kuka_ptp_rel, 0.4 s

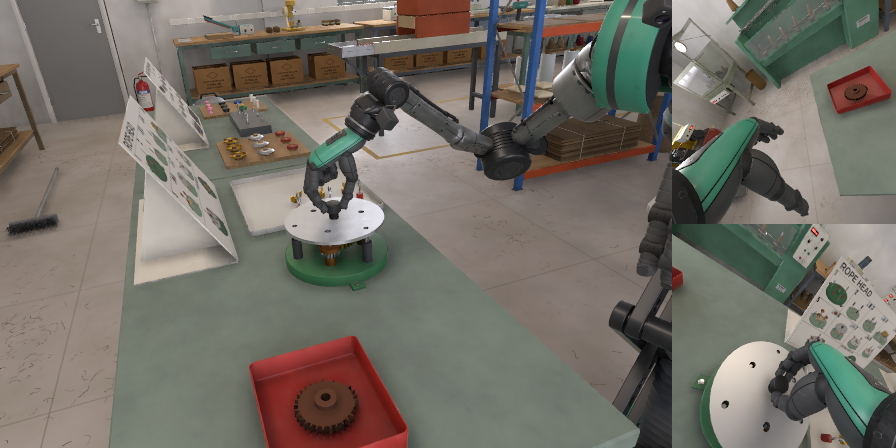R joints 1 41 34 115 31 -90 22, 423 -529 114, 1 0 -100, 83 -56 0, 19, tips 16 28 124, 24 63 125, 6 62 125, -10 43 56, -22 42 51. L joints 105 29 -78 115 65 -97 82, 461 0 263, 0 0 -100, -100 0 0, 96, tips 15 12 123, 21 -106 124, 4 -106 125, -13 -107 122, -28 -104 102. Torso joints 235. Camera 891 87 468, -54 -71 -46, -77 63 -6

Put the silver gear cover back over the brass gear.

R: PTP_REL {A1 -0.41, A2 -0.49, A3 -0.31, A4 -0.46, A5 -0.45, A6 1.07, A7 -0.14}
R: GRIP(4.4)
